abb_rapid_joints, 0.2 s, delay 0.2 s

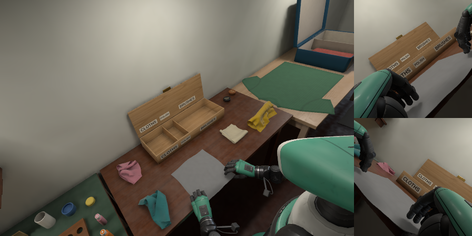R joints -15 49 -25 128 -41 -16 71, 413 -110 810, 57 30 -76, 67 36 65, 22, tips 15 27 125, 21 64 126, 4 64 125, -12 65 122, -28 66 109. L joints 53 64 -99 128 -54 -47 111, 419 83 810, 57 -31 -76, -68 35 -65, 45, tips 16 -5 125, 21 -65 126, 4 -64 126, -12 -64 122, -28 -66 109. Torso joints 236. Base. Camera 97 329 1692, 65 -40 -65, -62 -77 -15
T_ROB_R: MoveAbsJ [-15.0,48.7,-24.8,128.5,-41.1,-16.2,71.5], vmax, fine, tool0;
T_ROB_R: g_MoveTo 22.3;
T_ROB_R: Set_thumb [15.1,26.5,124.6];
T_ROB_R: Set_index [21.1,63.8,125.6];
T_ROB_R: Set_middle [4.3,63.9,125.5];
T_ROB_R: Set_ring [-12.2,64.6,121.8];
T_ROB_R: Set_little [-27.7,66.3,109.2];
T_ROB_L: MoveAbsJ [53.2,64.2,-99.4,127.6,-53.6,-46.7,111.2], vmax, fine, tool0;
T_ROB_L: g_MoveTo 44.8;
T_ROB_L: Set_thumb [15.6,-4.8,124.7];
T_ROB_L: Set_index [20.7,-65.3,125.6];
T_ROB_L: Set_middle [4.2,-64.0,125.6];
T_ROB_L: Set_ring [-12.3,-64.3,121.7];
T_ROB_L: Set_little [-27.9,-66.3,109.1];
Set_torso [236.4];
Set_base [0.0,0.0,0.0];

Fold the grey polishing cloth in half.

T_ROB_R: MoveAbsJ [-16.3,49.4,-23.8,129.7,-41.0,-16.4,71.7], vmax, fine, tool0;
T_ROB_R: g_MoveTo 8.4;
T_ROB_R: Set_thumb [15.1,34.6,124.6];
T_ROB_R: Set_index [21.1,56.8,125.7];
T_ROB_R: Set_middle [4.3,56.9,125.5];
T_ROB_R: Set_ring [-12.2,57.5,121.8];
T_ROB_R: Set_little [-27.8,59.5,109.2];
T_ROB_L: MoveAbsJ [53.1,65.3,-99.4,128.8,-53.6,-46.7,111.0], vmax, fine, tool0;
T_ROB_L: g_MoveTo 30.3;
T_ROB_L: Set_thumb [15.3,-16.8,124.3];
T_ROB_L: Set_index [20.7,-61.1,125.4];
T_ROB_L: Set_middle [4.2,-58.9,125.3];
T_ROB_L: Set_ring [-12.3,-57.2,121.7];
T_ROB_L: Set_little [-27.5,-59.5,109.1];
Set_base [0.0,0.1,0.0];
